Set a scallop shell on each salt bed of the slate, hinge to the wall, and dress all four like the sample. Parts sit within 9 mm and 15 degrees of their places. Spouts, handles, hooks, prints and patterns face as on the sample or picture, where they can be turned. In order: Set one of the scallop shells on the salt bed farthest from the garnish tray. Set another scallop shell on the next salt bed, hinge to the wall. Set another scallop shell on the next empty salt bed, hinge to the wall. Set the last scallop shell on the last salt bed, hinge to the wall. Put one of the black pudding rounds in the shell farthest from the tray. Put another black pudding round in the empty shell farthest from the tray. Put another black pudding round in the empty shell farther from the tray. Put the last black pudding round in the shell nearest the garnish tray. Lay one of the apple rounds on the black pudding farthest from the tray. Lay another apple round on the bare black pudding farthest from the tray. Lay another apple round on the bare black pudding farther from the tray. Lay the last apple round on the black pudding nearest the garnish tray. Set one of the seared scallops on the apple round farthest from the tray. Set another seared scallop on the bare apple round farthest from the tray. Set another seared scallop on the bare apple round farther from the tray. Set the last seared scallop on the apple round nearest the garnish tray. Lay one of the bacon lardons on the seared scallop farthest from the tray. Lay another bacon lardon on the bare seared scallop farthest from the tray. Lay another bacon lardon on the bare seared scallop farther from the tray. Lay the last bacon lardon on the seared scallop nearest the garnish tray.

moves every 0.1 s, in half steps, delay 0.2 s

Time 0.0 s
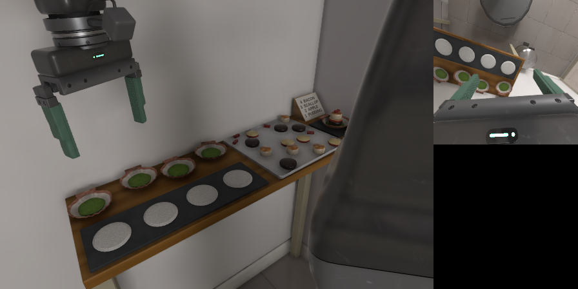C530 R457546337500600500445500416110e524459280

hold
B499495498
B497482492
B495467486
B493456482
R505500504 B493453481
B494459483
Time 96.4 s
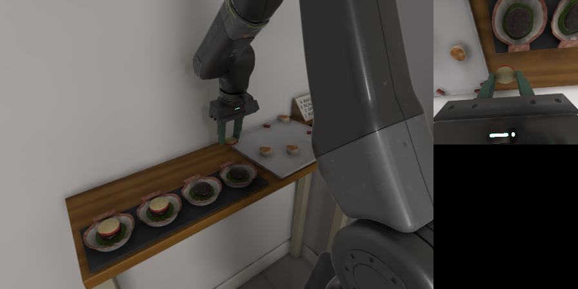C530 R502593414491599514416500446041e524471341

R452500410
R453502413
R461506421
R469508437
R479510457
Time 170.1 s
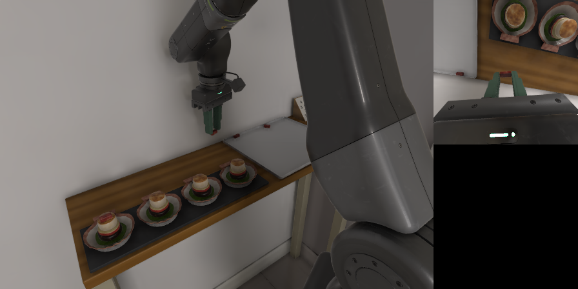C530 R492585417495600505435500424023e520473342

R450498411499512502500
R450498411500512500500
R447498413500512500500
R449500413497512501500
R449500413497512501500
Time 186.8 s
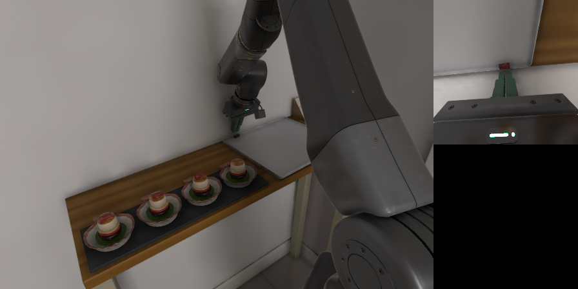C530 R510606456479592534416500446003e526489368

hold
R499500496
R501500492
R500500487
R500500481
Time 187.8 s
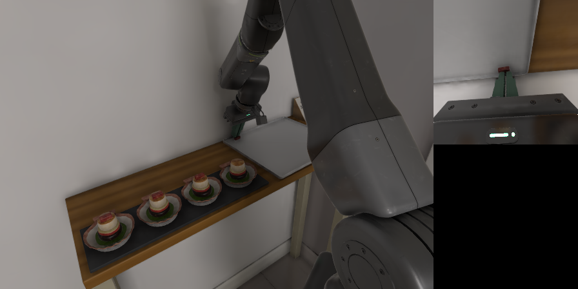C530 R510608452478591534416500446003e526488367

R501486496
R501476498499500497533
R501474496495496496500
R502478494488494492500
R504482495483492488500
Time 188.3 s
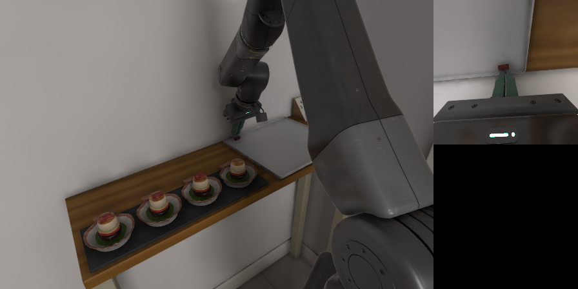C530 R510605451479592533416500446003e526486365

R503484492480488485500
R503486492482490485500
R504490495485492489500
hold
R501498496
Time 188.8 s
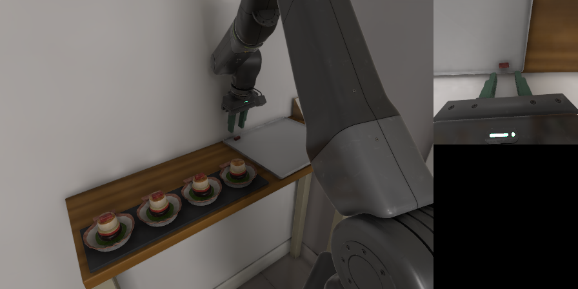C530 R511601450488598516421500439036e525487366

R499498496500500500500
hold
R501500498
R503514499500498500500
R504530499
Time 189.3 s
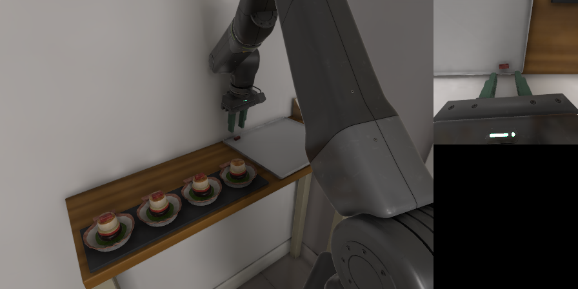C530 R511601450489598514422500438036e525488367

R502536501500498500500
R502532501
R501522498
R501512496
R501506496
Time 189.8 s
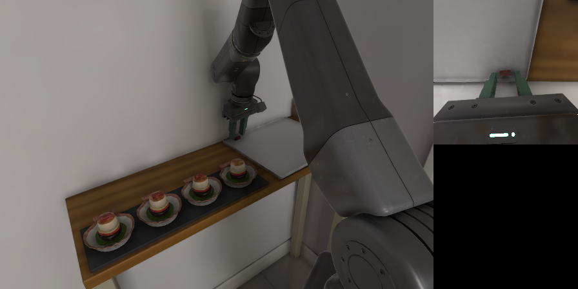C530 R511609450489598513423500437036e524492370

hold
hold
R501496498500498500487
hold
hold
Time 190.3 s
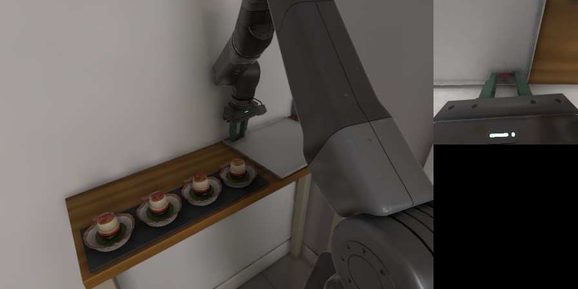C530 R511610450489598513423500437036e524493371

hold
R499496497
R499486497
R501472496
R500450494
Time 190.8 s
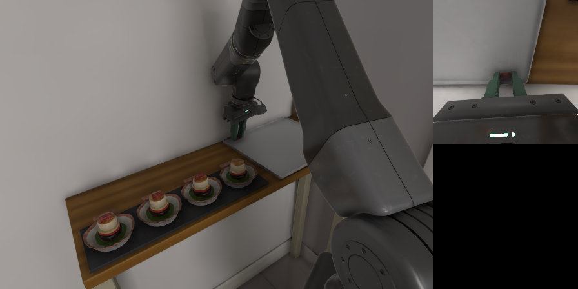C530 R511610450489598513423500436023e524493371

R499432489
R499422472500502500500
R497424453500504500500
R496440431500504500500
R495458416500504500500
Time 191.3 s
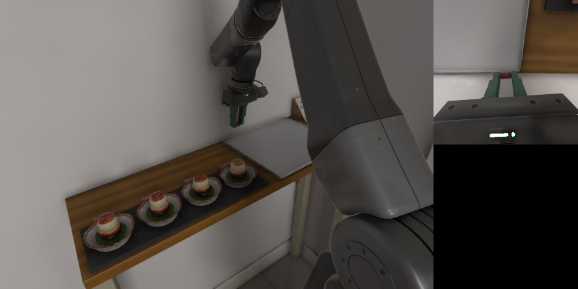C530 R511594446489598513422500437023e526485363

R495476408500506500500
R495488403
R495496403500504500500
R495498403500506500500
R495500403498506499500
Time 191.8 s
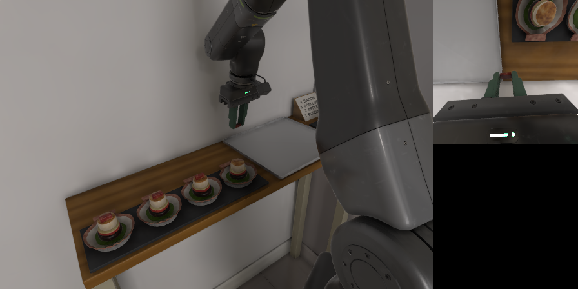C530 R510586423489598514420500440023e528472344

R496502406498504499500
R496506417500504500500
R496508431500506500500
R496510454
R498512474500502500500
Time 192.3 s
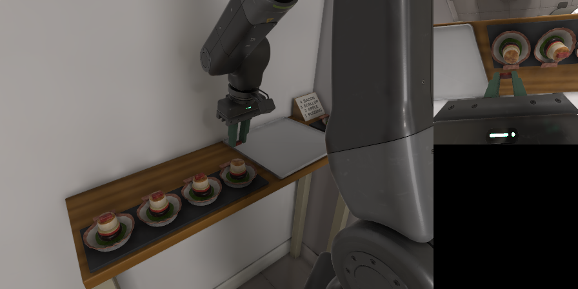C530 R508587399490598515417500444023e531465327

R500508487
hold
hold
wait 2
R500500500
R499502502
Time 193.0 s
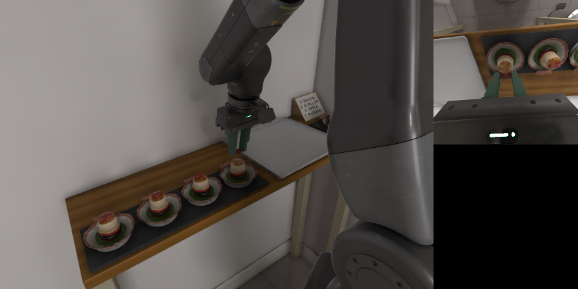C530 R508589394491598515416500446023e531464324

hold
hold
hold
R501512498
R501524496
R501528498
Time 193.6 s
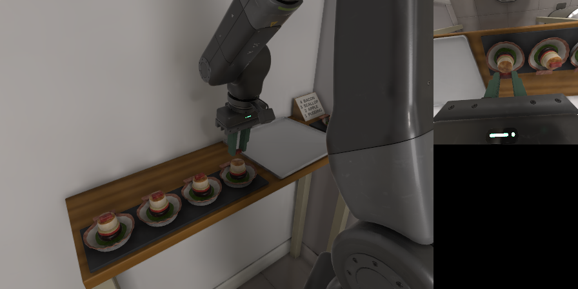C530 R508590394491598515416500446023e530464325

R501524498
R501516498
R501508498500502500511
hold
hold
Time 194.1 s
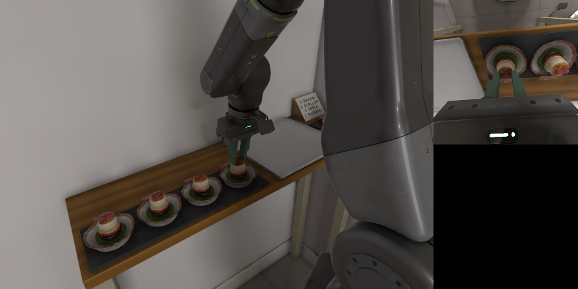C530 R508596394491598515416500446023e528466329

hold
R501500498
hold
R501498498
R501486498
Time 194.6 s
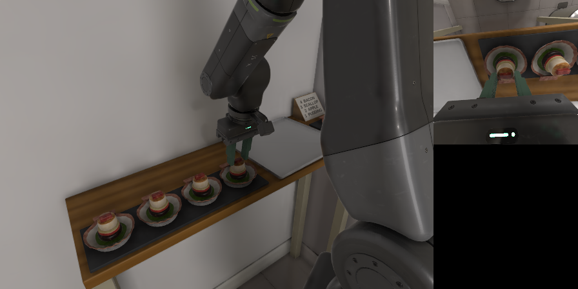C530 R508596394491598515416500446034e528466330

R501470498
R501450498
R499434497500500500540
R497422495500500500540
R494418494500500500540
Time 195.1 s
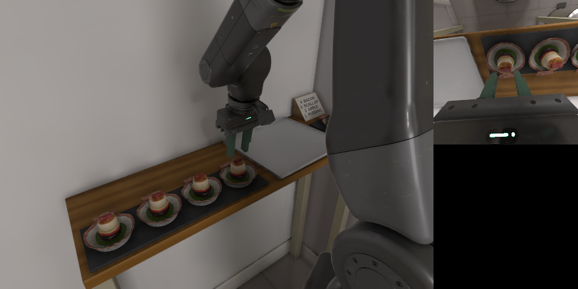C530 R508588394491598515416500446034e530464325

R487418487500500500540
R477424480500500500540
R463442466500500500540
R451462456500500500527
R450482456
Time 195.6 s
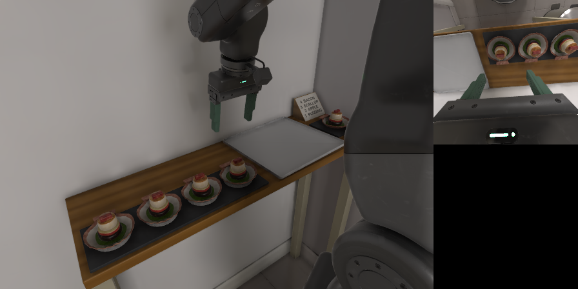C530 R504567390491598515416500447093e538460310

R456494462
R467500472
R481500481
R491500490
hold
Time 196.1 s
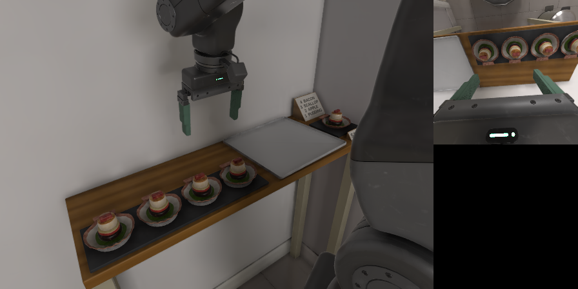C530 R493564381491598515415501447110e540459304

hold
hold
hold
hold
hold
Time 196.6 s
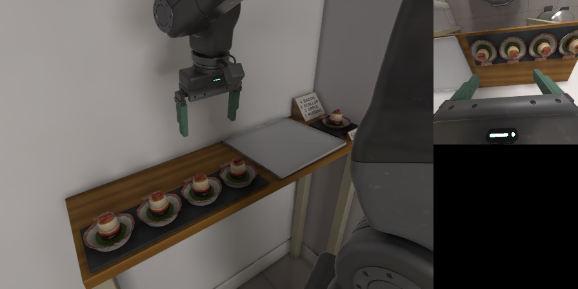C530 R492564380491598515416500446110e540459304

hold
hold
hold
hold
hold
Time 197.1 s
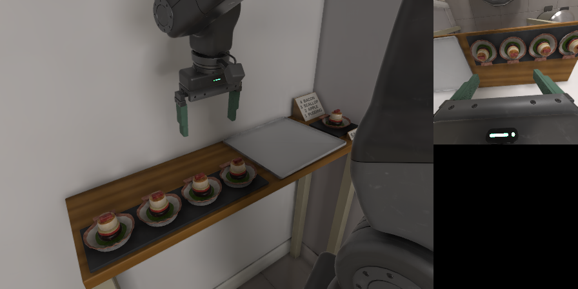C530 R492564380491598515416500446110e540459304

done
